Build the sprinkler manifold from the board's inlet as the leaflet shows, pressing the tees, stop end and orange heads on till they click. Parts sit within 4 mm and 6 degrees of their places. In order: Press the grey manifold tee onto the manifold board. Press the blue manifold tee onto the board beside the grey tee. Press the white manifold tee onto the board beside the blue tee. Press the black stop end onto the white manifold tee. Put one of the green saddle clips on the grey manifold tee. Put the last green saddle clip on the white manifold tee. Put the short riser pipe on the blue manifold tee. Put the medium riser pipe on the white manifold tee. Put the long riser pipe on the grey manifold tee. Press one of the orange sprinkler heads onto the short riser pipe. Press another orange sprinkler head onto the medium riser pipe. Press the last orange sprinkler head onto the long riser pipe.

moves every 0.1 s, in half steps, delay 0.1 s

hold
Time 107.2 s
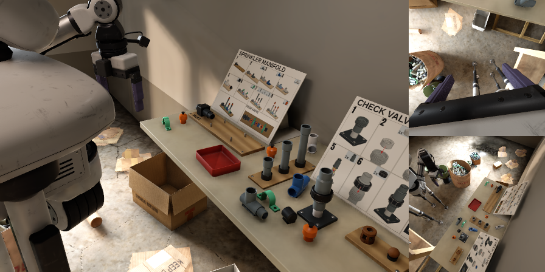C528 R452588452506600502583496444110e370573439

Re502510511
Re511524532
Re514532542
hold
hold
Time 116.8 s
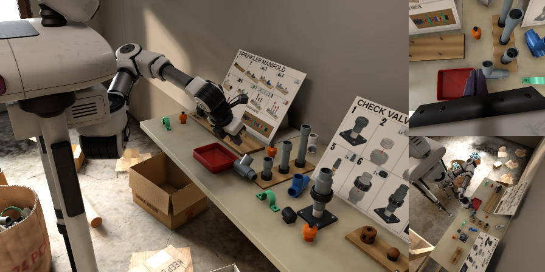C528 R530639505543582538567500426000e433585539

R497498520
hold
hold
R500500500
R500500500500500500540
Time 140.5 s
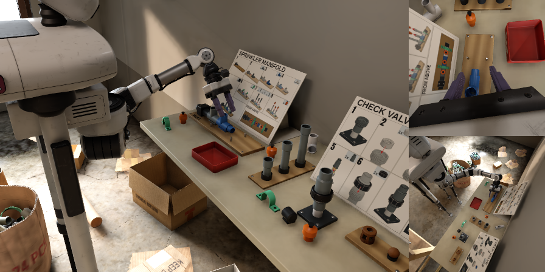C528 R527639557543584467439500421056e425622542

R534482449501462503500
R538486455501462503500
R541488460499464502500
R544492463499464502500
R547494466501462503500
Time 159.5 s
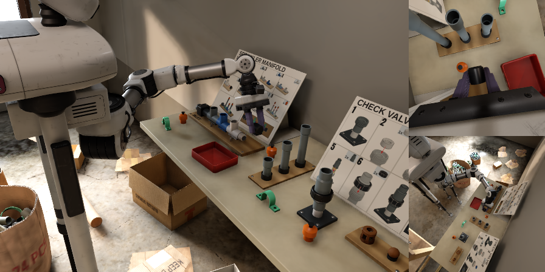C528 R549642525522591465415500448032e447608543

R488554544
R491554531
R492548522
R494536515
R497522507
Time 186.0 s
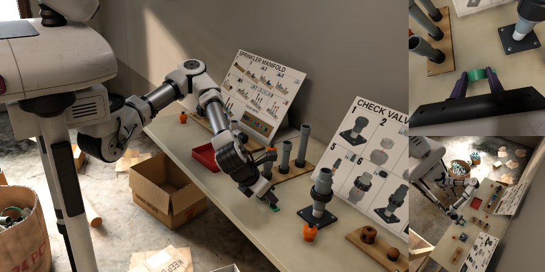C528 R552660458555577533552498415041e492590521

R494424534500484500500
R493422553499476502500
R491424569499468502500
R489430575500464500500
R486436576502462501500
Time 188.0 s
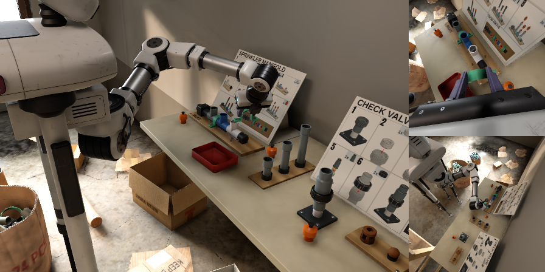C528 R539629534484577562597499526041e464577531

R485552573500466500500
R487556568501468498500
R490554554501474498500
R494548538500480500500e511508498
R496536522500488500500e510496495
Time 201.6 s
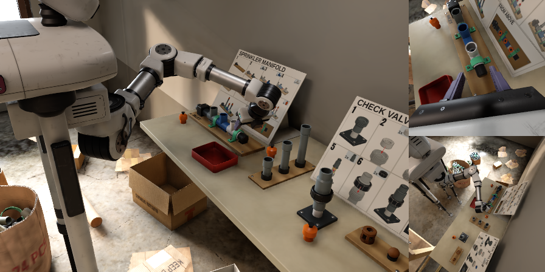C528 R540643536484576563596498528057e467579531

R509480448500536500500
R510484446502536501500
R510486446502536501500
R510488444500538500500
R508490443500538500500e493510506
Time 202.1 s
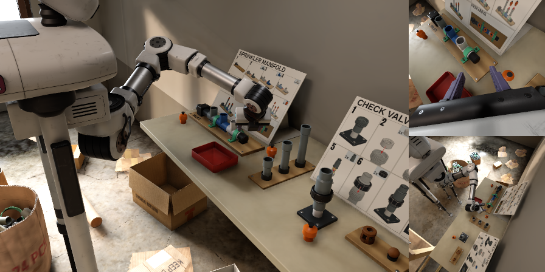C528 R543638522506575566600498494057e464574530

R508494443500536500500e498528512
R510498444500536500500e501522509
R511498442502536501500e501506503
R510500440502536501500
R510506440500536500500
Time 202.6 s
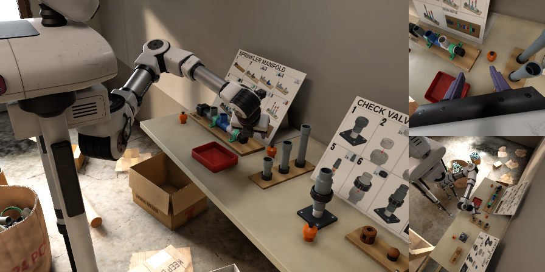C528 R545637504530574561591498458057e465577531

R510508440500538500500e508532512
R510510440500538500500e511544515
R511516442501536498500e509532510
R512518445501534498500
R512520456500528500500
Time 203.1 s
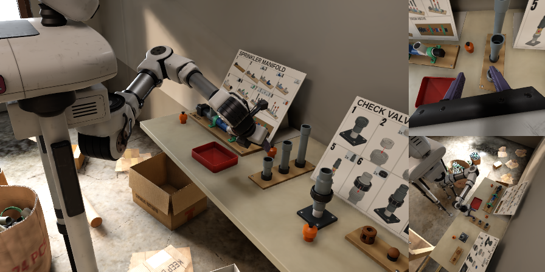C528 R548640490547573549573498432057e467584533

R514520469500522500500
R513520483500516500500
R509518493
hold
R502504501
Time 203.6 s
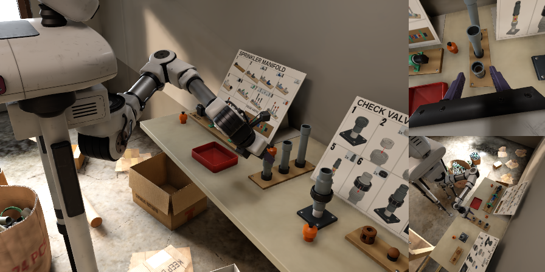C528 R551644484554573542563499422057e469587533

hold
R500500500
R500500500500502500500
hold
hold
hold
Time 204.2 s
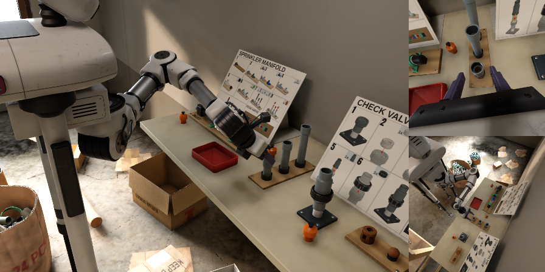C528 R551645484554573542562499421057e469587534

R509514505
R518528513
R522534515
R518532513
R514522509
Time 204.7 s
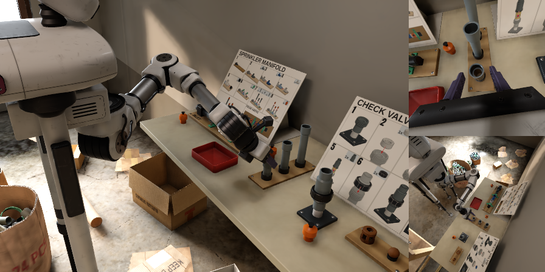C528 R555650487554573542562498422057e470591534

R508514507
hold
R502502501
hold
R500500500499500502460
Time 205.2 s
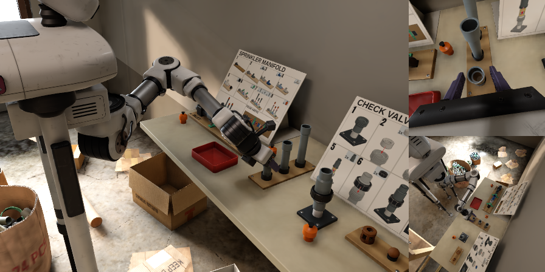C528 R556653488554573542562498422057e471592534

R500500500499500502460
R500500500500500500460
hold
R500500500500500500460
R500500500500500500462
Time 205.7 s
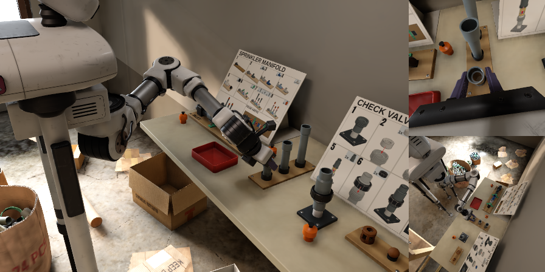C528 R556653488554573541562499422032e471592534

hold
hold
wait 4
R500478500
R499456504
R493438519
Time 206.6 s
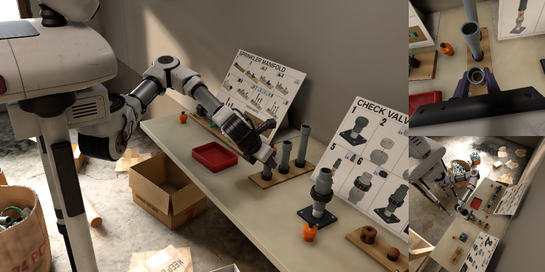C528 R556648488554573541562499421032e469590534

R486430537
R477434562
R470446580
R467456594
R465464600
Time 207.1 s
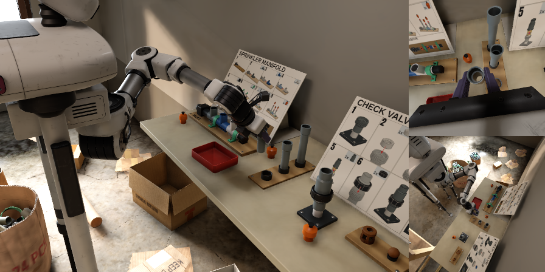C528 R550633505554573541562499421032e448585538

R462470601500502500500
R462474601
R461478603e409512498
R461482603e417514494
R461486603e426520493
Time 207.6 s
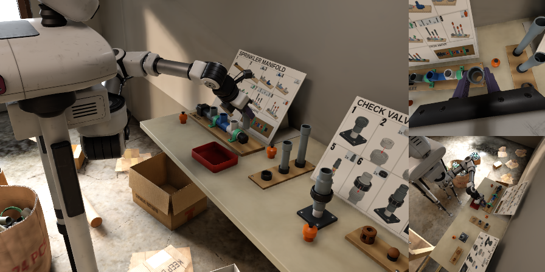C528 R539626533554573541561499421032e422588539

R463492604e432524494
R461498603500502500500e441522491
R461502603e448526491
R462506601
R464512595
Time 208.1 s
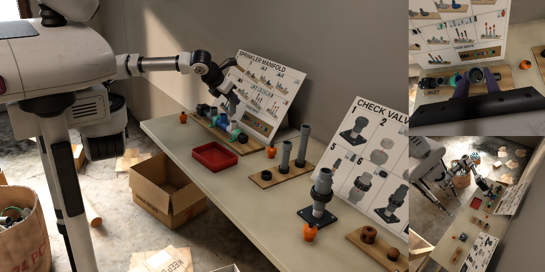C528 R529625560555573540560499420032e407595537

R470518579
R477524560
R487524536
R494520515
R499510504
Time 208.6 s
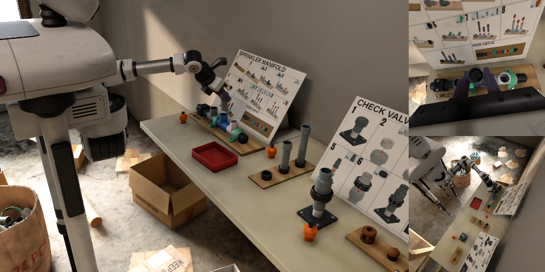C528 R524630574555573541560499420032e403601536

R500504500500502500500
hold
hold
hold
R501512498
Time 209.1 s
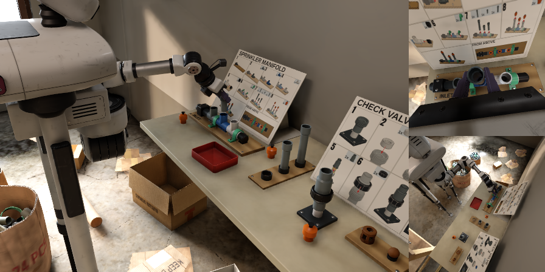C528 R524631574555573540560499420032e403601536

R501524498502500501500
R503528499
R500524500
R501526498
R501530498
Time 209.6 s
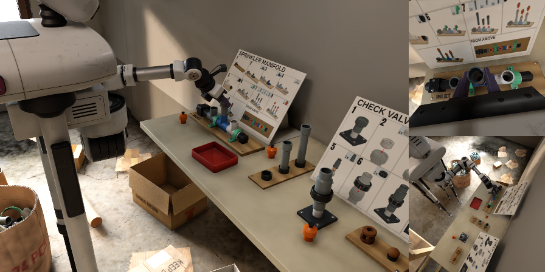C528 R524638574555573541560500420032e403605537

R503524499
R501518498
R501512498
hold
hold
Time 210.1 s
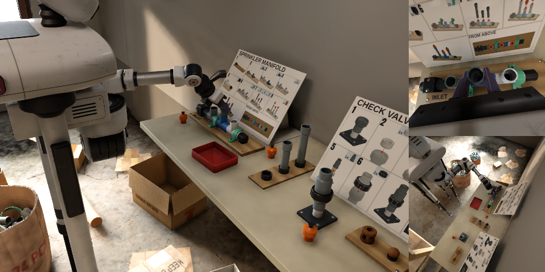C528 R524641574555572541560500420032e403607537

R500504500500500500515
hold
hold
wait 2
R500500500
R495486496
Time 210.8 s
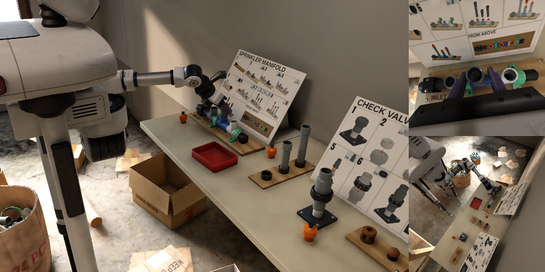C528 R524642573555572541560500420047e403607537

R488466491
R483442483
R483424472
R491422456498502499510
R509432437498504499500
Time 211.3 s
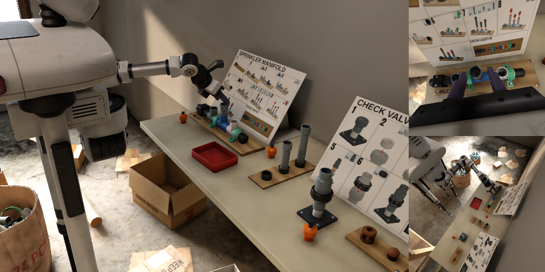C528 R521627567556572541560500420047e399599534

R527456423499506502500
R544484412499506502500
R557506406500506500500
R559512405500506500500
R559514405500506500500
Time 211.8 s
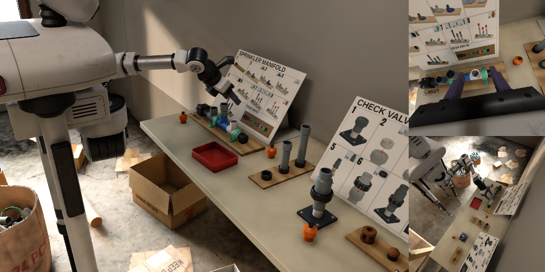C528 R533622544557573538555500417057e410592537

R559514405500508500500e572476512
R559516405498508499500
R559514405498506499500
R559514405500506500500
R559514405500508500500
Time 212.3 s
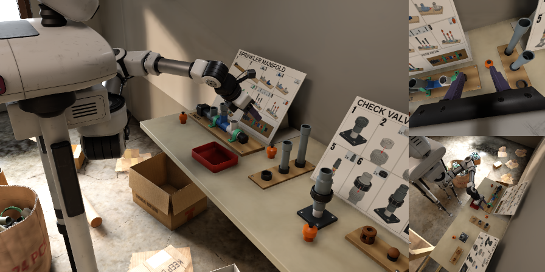C528 R548626518559573534550499413057e433586539

R559514407500508500500
R557516410500506500500
R556518420500506500500
R549524439
R537524463499504497500
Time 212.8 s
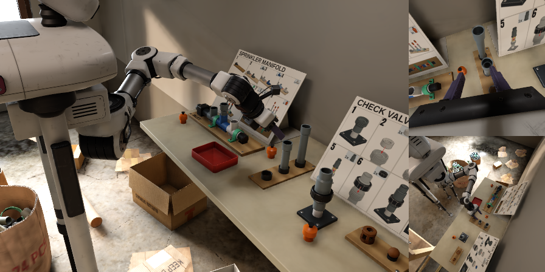C528 R563631497561573530545499411057e458585536

R525520484
R512512496
R504506500500500500500
R500502500
hold
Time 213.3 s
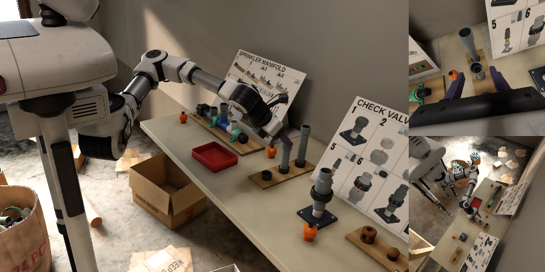C528 R567634495562573530545499410057e462587536

hold
hold
R509514505
R520528510
R524534511499502502500
R520532510
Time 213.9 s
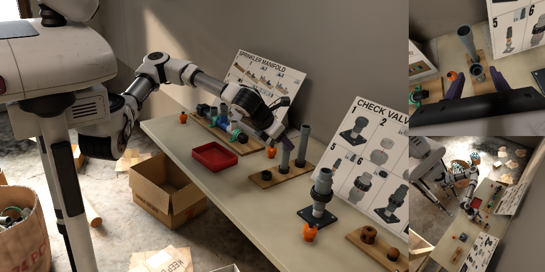C528 R570639496562573529544499410057e464590536

R514524508
R511514506e508500496
R504506501e503494497
Re503500499
R500500500
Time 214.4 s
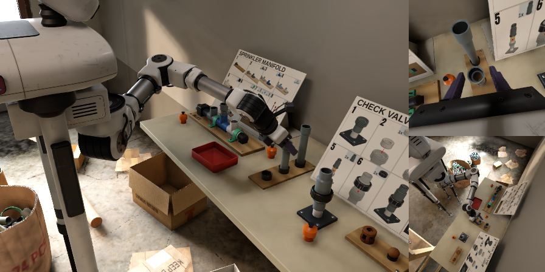C528 R572642497562573529544499410057e465591536

R500500500500500500460
R500500500500500500460
R500500500500500500460
hold
R500500500500500500460
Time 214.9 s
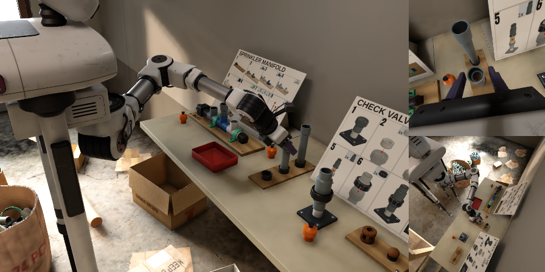C528 R572643497562573529544499410037e465591536

R500500500500500500463
hold
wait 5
R500478500
R499456504
R489438519
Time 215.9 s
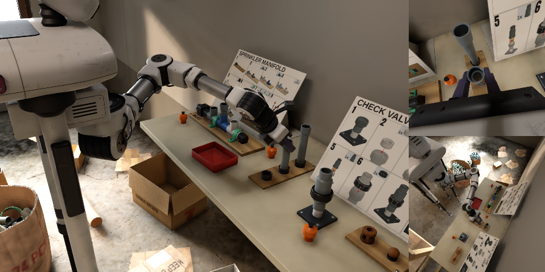C528 R572637498562573529544499410032e465589536

R477434538500498500500
R462444562
R449462579500498500500
R443474590500498500500
R441478593500496500500
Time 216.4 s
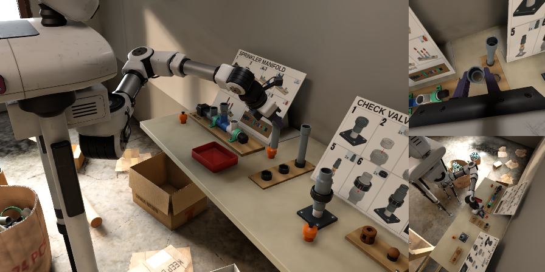C528 R560625517561573530545499411032e445586539

R441480593
R441480593500496500500
R441482593
R441482593500498500500
R442482591500496500500
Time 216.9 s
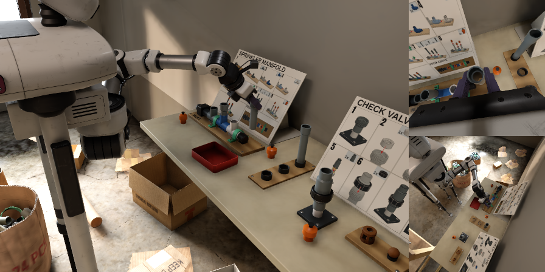C528 R544620542560573532548499412032e422590539

R444484588
R453496574
R464508557500498500500
R478514535
R490516515
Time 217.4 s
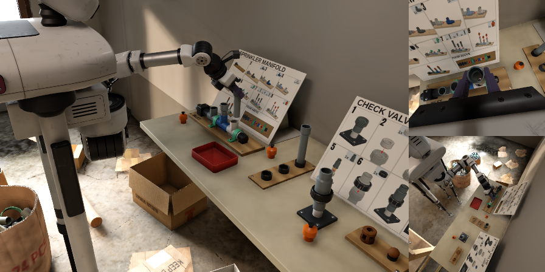C528 R534620557560573533549499413032e410594538

R496512505
hold
hold
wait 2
R501512498
R501524498
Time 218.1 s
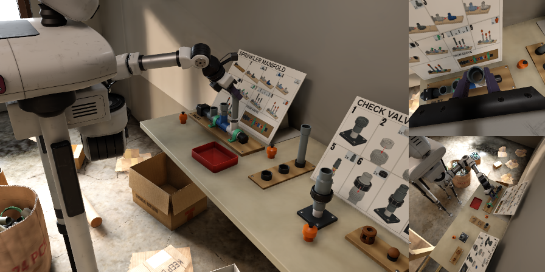C528 R534621557560573533550499413032e410596538

R502528501e500504500
R500526500e498504499
R500524500
R500528500
R501526498500500500500
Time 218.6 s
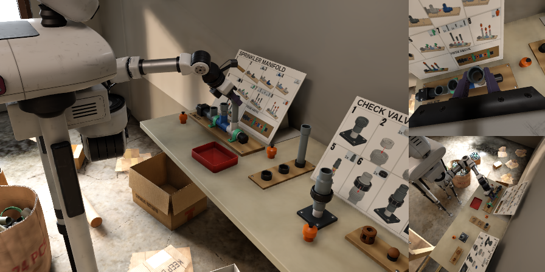C528 R534628557560573533550499413032e409598538

R501520498
hold
hold
R500504500500500500515
hold
hold
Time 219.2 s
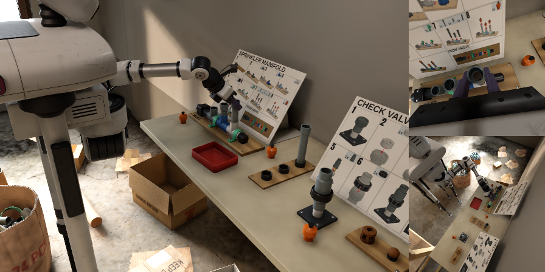C528 R534631557560572534550500413032e409599538

hold
hold
hold
R498496499
R491478495
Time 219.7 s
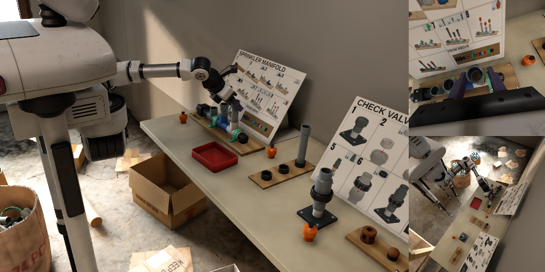C528 R534632557560573534550499413047e409599538

R485454490
R481432482
R487420472500500500510
R506426455
R529442440501502498500
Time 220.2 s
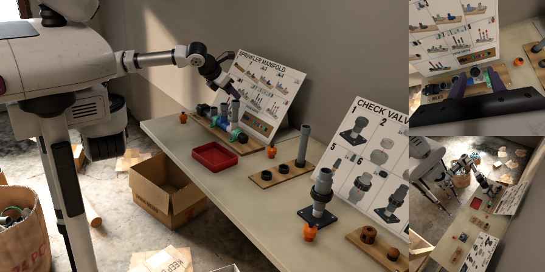C528 R531615551560573534550500413054e408590536

R554472431
R570500428
R579514427501502498500
R579518425
R578516424501502496500
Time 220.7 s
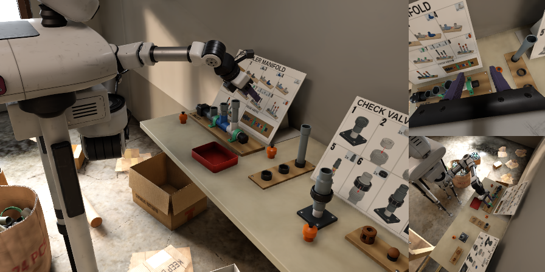C528 R549614531561572533548499412057e427583538

R578516424
R577516426e606516503
R577516426501502498500e608524498
R578520429501502496500e600514489
R574520434
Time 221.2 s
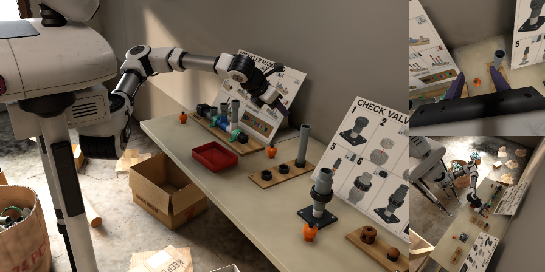C528 R572619510564570533547499412057e454584537

R562522449
R551524466501500498500
R533520485
R519516494
R508508501
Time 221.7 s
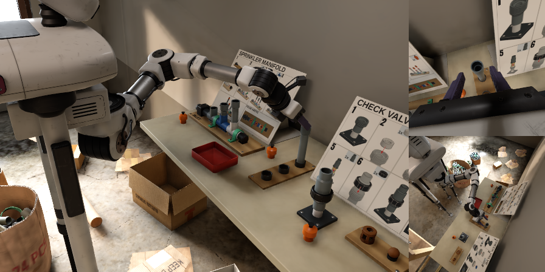C528 R582624504564569533547499412057e468586533

R504502501500502500500
R500500500
hold
hold
hold
R511516506
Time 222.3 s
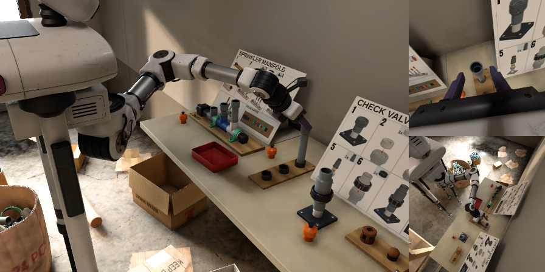C528 R582624504564569533547499412057e468586533

R521530512
R525536514
R521532512
R516522508
R511514504
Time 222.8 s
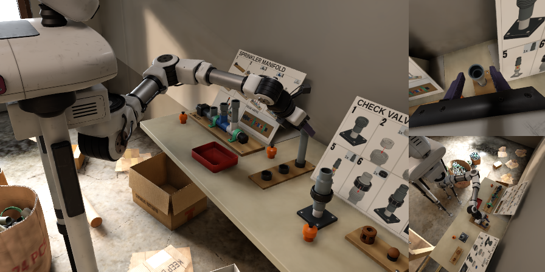C528 R587631507564569533547499412057e472591533

R506506502
hold
hold
R500500500500500500460
R500500500500500500460
R500500500500500500460
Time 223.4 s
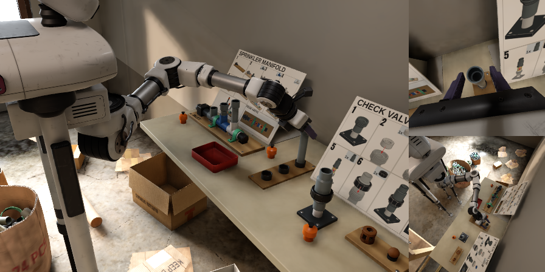C528 R589632507564569533547499411050e473592533

R499500502500500500460
R499500502500500500464
hold
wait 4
R498480499
R497456501
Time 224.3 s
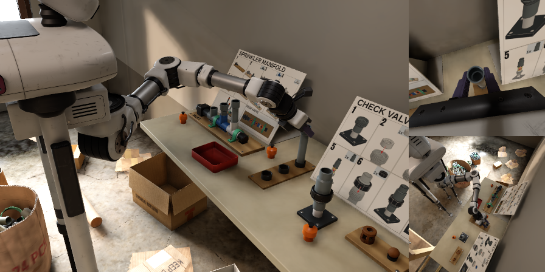C528 R588632507564569533547499411032e472591533

R492436516
R485430535
R474434558
R467442577
R461452588498498499500
